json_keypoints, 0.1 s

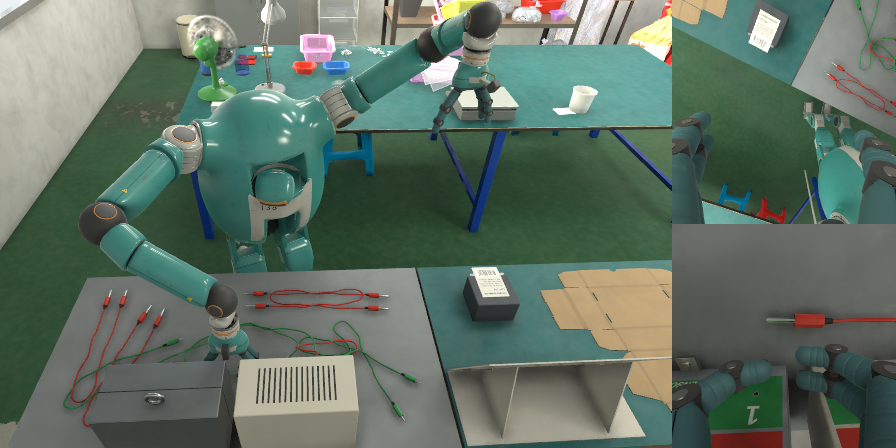R 515 -284 47, 14 -5 -99, 39 92 1, 19, tips 0 -19 130, 12 17 131, -12 17 131. L 397 383 522, 0 0 -100, 0 -100 0, 126, tips 0 75 145, 12 -74 147, -12 -74 147. Base. Camera 1158 -351 1052, -67 35 -65, 45 89 2
{"right": {"points": [498.3, -278.0, 165.9, 507.2, -302.3, 47.1, 522.6, -266.5, 47.3], "thumb": [0.0, -18.7, 129.6], "index": [11.5, 17.4, 130.6], "middle": [-11.5, 17.3, 130.6]}, "left": {"points": [397.1, 382.6, 641.6, 397.4, 309.5, 521.6, 397.4, 455.6, 521.6], "thumb": [0.0, 75.1, 145.4], "index": [11.5, -74.1, 146.5], "middle": [-11.5, -74.1, 146.5]}, "base": [0.0, 0.0, 0.000]}

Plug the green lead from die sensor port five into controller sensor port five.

{"right": {"points": [506.1, -280.9, 135.8, 515.6, -305.4, 17.1, 531.1, -269.8, 17.3], "thumb": [0.0, -19.0, 130.1], "index": [11.5, 17.1, 130.5], "middle": [-11.5, 17.5, 130.6]}, "left": {"points": [397.2, 382.5, 641.7, 397.5, 309.3, 521.8, 397.5, 455.4, 521.7]}, "base": [0.2, 0.0, 0.000]}
